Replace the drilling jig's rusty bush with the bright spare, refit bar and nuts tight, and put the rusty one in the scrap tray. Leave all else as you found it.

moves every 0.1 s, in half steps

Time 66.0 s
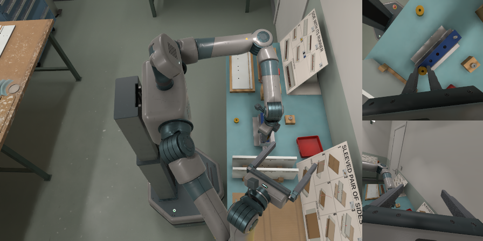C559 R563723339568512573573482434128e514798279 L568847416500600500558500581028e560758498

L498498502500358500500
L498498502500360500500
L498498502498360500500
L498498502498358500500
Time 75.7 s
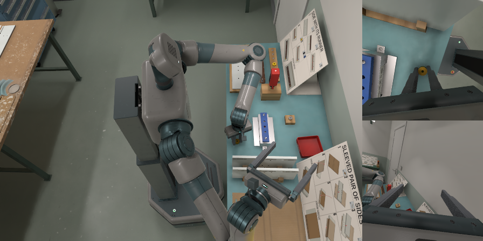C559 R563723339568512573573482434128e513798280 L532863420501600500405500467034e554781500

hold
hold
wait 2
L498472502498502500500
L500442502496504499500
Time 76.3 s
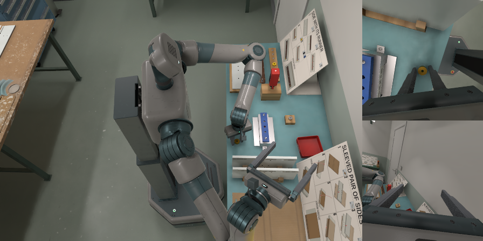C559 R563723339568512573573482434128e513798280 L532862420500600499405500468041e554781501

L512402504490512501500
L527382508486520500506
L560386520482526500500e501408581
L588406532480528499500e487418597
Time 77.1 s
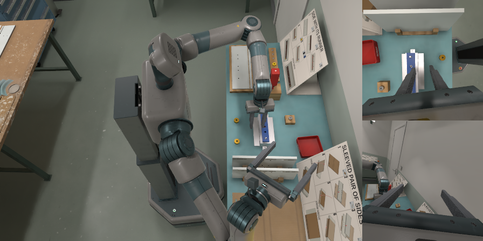C559 R563723339568512573573482434128e513798280 L559838429498598479400497496047e551761526

L587520530483522494500
L552526519487518494500
L519522509
hold
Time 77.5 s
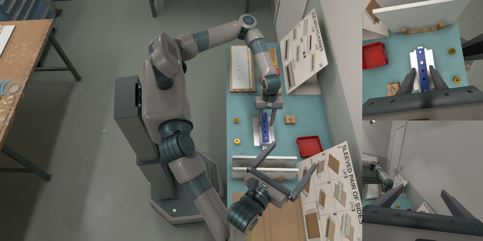C559 R563723339568512573573482434128e513798280 L569842432498596472400500506047e547764532

L498502502498500498500
hold
hold
hold
hold
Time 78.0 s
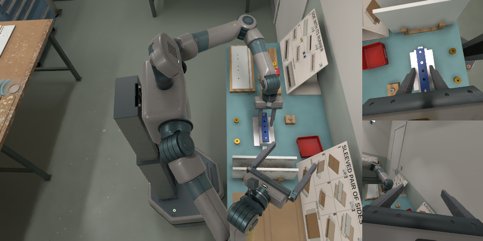C559 R563723339568512573573482434128e513798280 L569842433498596471400500506047e546764533

L500520502500502500500
L500538502
L500544502
L500532502
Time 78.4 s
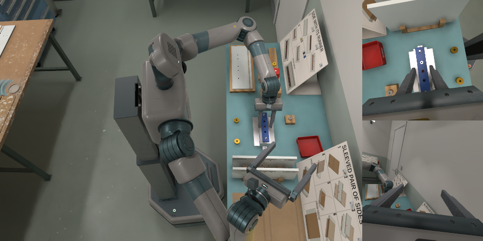C559 R563723339568512573573482434128e513798280 L569847433498596471400500507047e546767532

L498518502
L498510502
hold
hold
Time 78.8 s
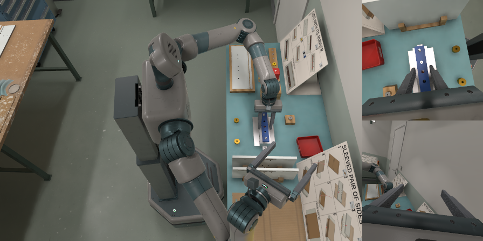C559 R563723339568512573573482434128e513798280 L569850433498596471400500507047e546769532

hold
L498498502500500500460
L498498502500500500460
L498498502500500500460
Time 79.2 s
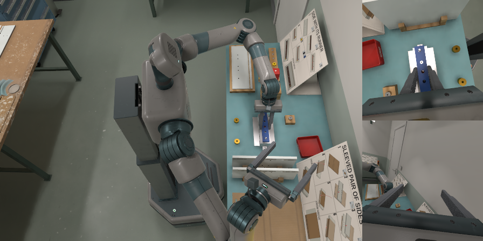C559 R563723339568512573573482434128e513798280 L569850433498596471400500507034e546769532

L498498502500500500490
L498498502500500500490
L498498502500500500490
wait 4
L498484502
L498472502
L498456502
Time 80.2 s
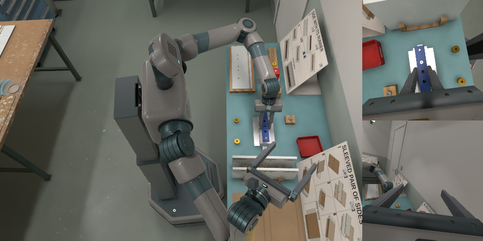C559 R563723339568512573573482434128e513798280 L569848433498596471400500507034e546768532

L492454501
L465458503e498476512
L432468507e491484521
L398490510e484500528
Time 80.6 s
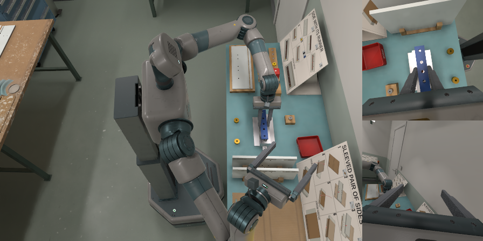C559 R563723339568512573573483434128e513798280 L565842433498596471400500507034e546764534

L381514512e481522524
L394556510e480548515
L423588505e479568505
L455600504e482568496
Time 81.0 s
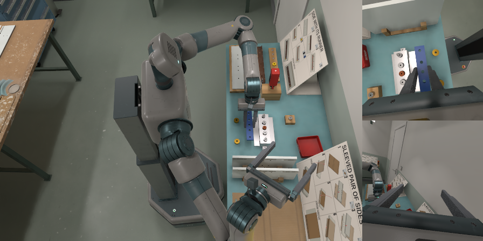C559 R563722339568512573573482434128e513798280 L547849434498596471400500507034e542771537

L480588501e484558496
L494560501e488540496
L496538501e492526497
L498520502e496512499
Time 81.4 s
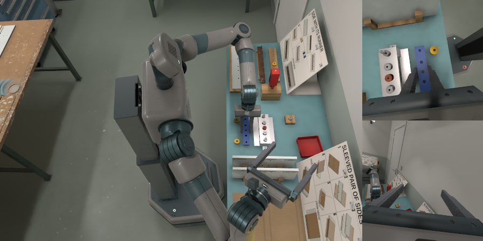C559 R563723339568512573573482434128e513798280 L545861434498596471400500507034e540779536

L498512502498500498510e498506500
Le500500498
L498500502500500500500
hold
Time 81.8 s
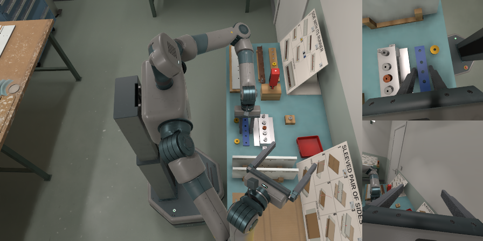C559 R563723339568512573573482434128e513798280 L545863434498596471400501507044e540779536

hold
hold
L498476502
L500448502
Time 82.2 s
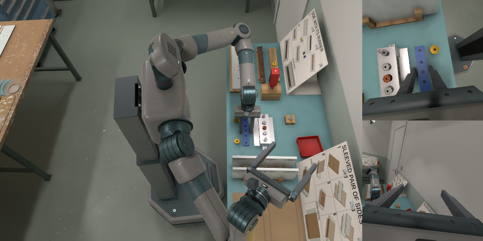C559 R563723339568512573573482434128e513798280 L545862434498596471400500507044e540779536

L510408501
L524386501500500500494
L555392499
L585418496500500500500
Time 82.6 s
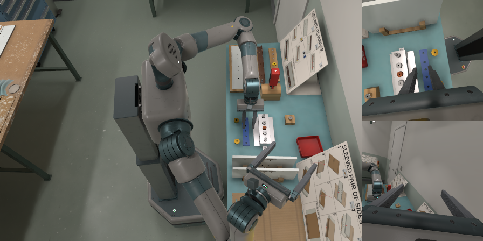C559 R563722339568512573573482434128e513798280 L549846434498596471400500507038e543768537

L606458494e521462481
L608492493e520482474
L579518497e513502478
L545530498e506514487
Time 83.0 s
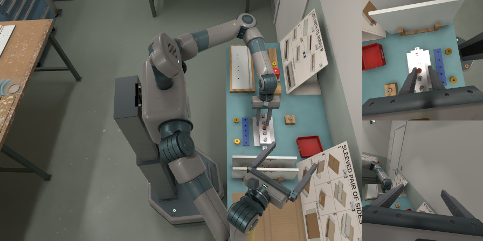C559 R563723339568512573573483434128e513798280 L567842433498596471400500507038e546764533

L516526502
hold
hold
hold
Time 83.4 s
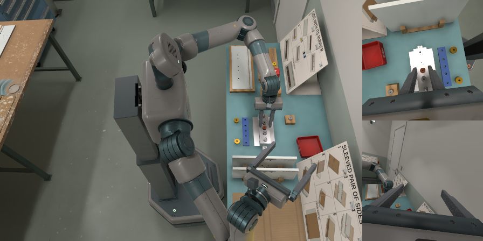C559 R563722339568512573573482434128e513798280 L569845433498596471400500507038e546766533

hold
L500518500
L500534500
L500540500
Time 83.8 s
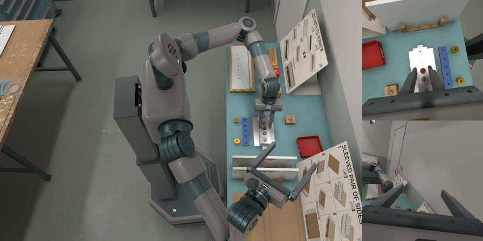C559 R563723339568512573573482434128e513798280 L569849433498596471400500507038e546767532

L498530502
L498518502
L498508502
hold
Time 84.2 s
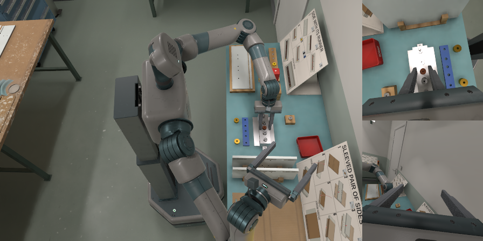C559 R563723339568512573573482434128e513798280 L569852433498596471400500507038e546770532

L498500502
L498500502498500500462
hold
hold
hold
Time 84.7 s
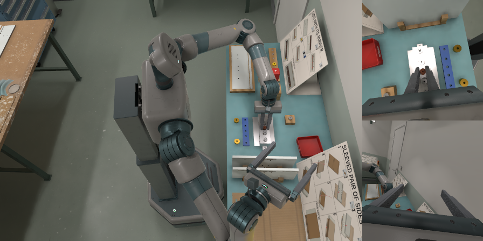C559 R563723339568512573573482434128e513798280 L569852433498596471400500507020e545770532

hold
hold
L498486502
L498474502
L498462502
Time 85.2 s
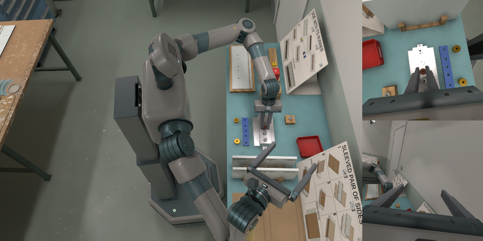C559 R563723339568512573573482434128e513798280 L569850433498596471400500507020e545769532

L502458498500496500500
L528456488504476501500
L558462474508452501500
L597472455508434501500e543480423
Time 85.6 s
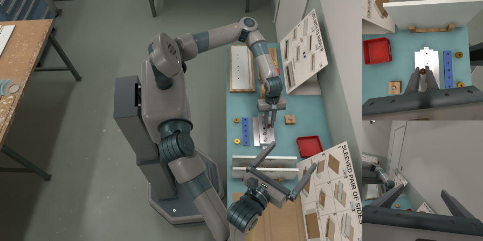C559 R563722339568512573573482434128e513798280 L575843430502596473400499490020e548766530

L621484442508428501500e548486402
L636492434504426499500e545496391
L641496433503426496500e540504384
L643498433501426494500e535504380
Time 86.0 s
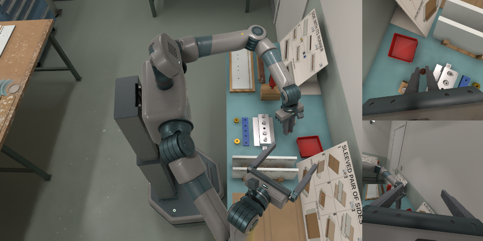C559 R563723338568512573573483434128e513798280 L598842419511597479414499449020e556764513

L640498435499426494500
L634506438497426492500
L619516446497428492500
L584528463495436491500
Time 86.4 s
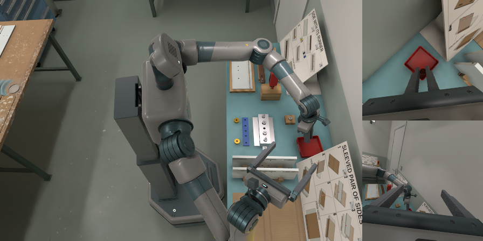C559 R563723338568512573573482434128e513798280 L621844408521597486443500418020e560765491

L549534481495446491500
L521528495497464492500
hold
L499502504
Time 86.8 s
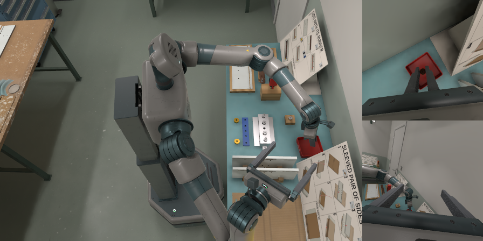C559 R563723339568512573573482434128e513798280 L625849406527596489461501408020e560769484

hold
hold
L498524502
L498546502
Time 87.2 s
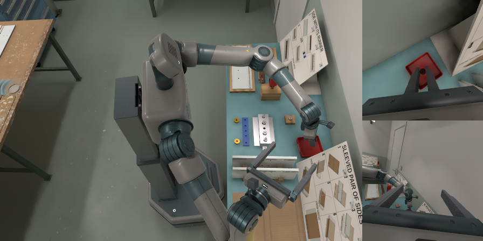C559 R563723339568512573573482434128e513798280 L625850406527596489461501408020e560769484

L496552501
L496536501
L498518502
L498510502498500500518
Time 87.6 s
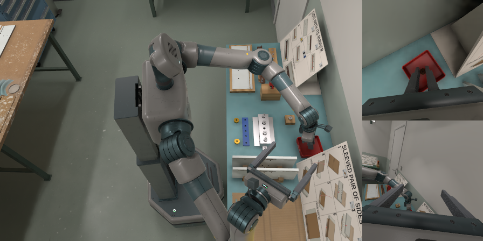C559 R563723339568512573573482434128e513798280 L625857406527596489461501408021e559774483

L498504502
hold
hold
hold
hold
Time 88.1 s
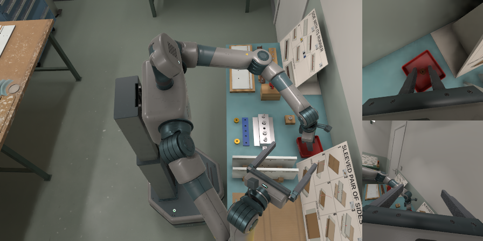C559 R563723339568512573573482434128e513798280 L625858406527596488461500408038e559774483

L497474504
L495450509500498500500
L483432534500494498500
L469434566500488498500
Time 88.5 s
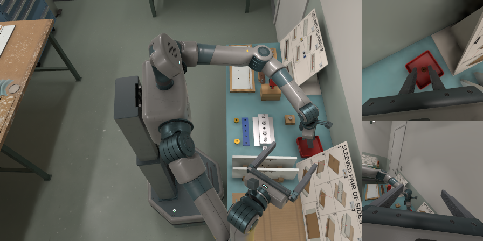C559 R563723338568512573573483434128e513798280 L624850409528595489463500407038e559771486

L456452601500486498500
L445472622498486500500
L439490633498486500500
L439498635498484500500
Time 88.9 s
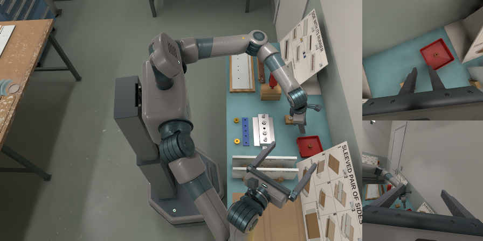C559 R563723339568512573574482435128e513798280 L615845429530595491471500404038e557767507

L440504627498484500500e460498618
L446512612498486500500e458502603
L461520581500488500500e468506568
L475528551500492500500
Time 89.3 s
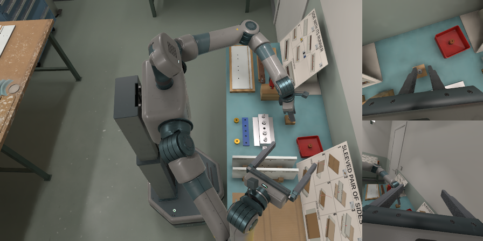C559 R563722339568512573573482434128e513798280 L607848446532594492478499402038e549767526

L489522523500494500500
hold
hold
hold
hold
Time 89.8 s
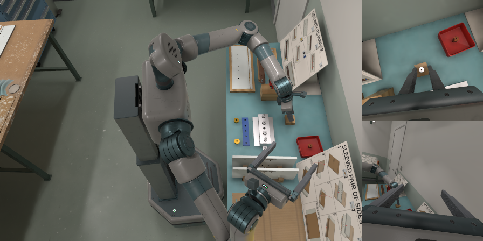C559 R563723338568512573573483434128e513798280 L606850448532594493480499402038e548769528

L503514506
L509530509502500500500
L509536509
L505528505
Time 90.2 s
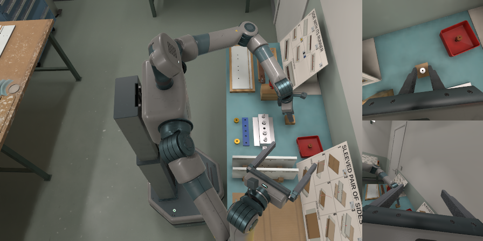C559 R563723339568512573573482434128e513798280 L608854449532595494480500402038e548771527

L500516502
L498510502
hold
hold
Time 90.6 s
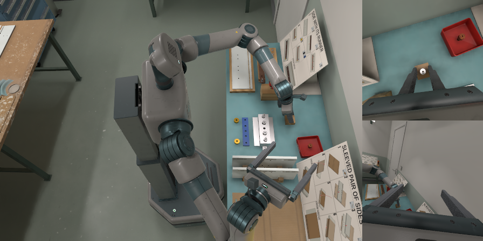C559 R563723339568512573573482434128e513798280 L608857449532595494480500402038e548773527

hold
L498498502500500500462
hold
hold
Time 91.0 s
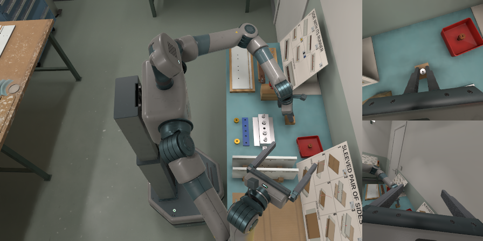C559 R563723339568512573573482434128e513798280 L608857449532595494480500402020e548773527

hold
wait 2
L498486502
L498474502
L498460502
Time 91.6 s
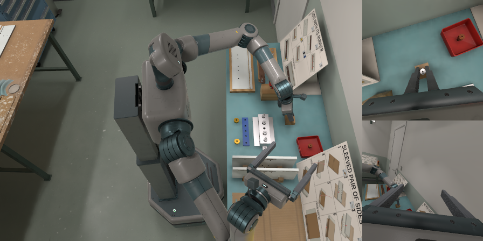C559 R563723339568512573573482434128e513798280 L608855449532595494480500402020e548772527

L496454501500506500500
L482442496503534505500
L461434487507570509500e504442517
L427442470507596511500e502444518
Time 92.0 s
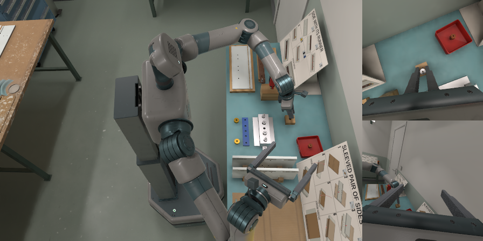C559 R563723339568512573573482434128e513798280 L606846448529595491464502407020e548766529

L393460457505608511500e498458518
L368480447501610508500e494480517
L360492446497610506500e494492511
L366502447494610503500
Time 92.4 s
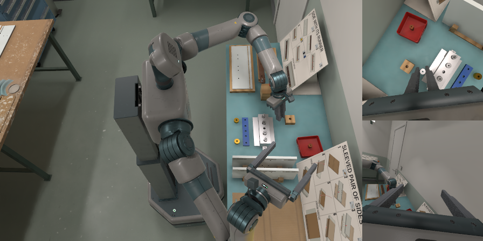C559 R563723339568512573573482434128e513798280 L586841440515597479416501446020e547760533

L379510453490608501500
L412520466488592498500
L446526480488570498500
L475522492492540499500
